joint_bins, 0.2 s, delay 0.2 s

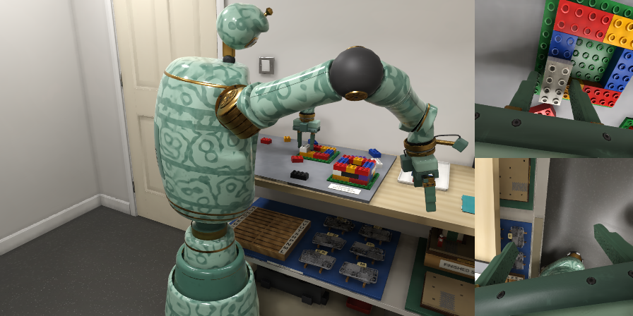R joints -38 127 29 105 115 -60 78, 519 -363 164, 26 -1 -97, -36 -93 -9, 110. L joints 48 55 -40 99 106 -121 120, 479 367 58, 2 0 -100, 75 -66 1, 45. Torso joints 308. Base. Camera -95 -1096 571, 16 92 -35, 98 -18 -1

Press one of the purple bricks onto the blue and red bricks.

128 128 128 128 127 128 129 255 120 143 141 138 141 124 111 105 129 128 128 128
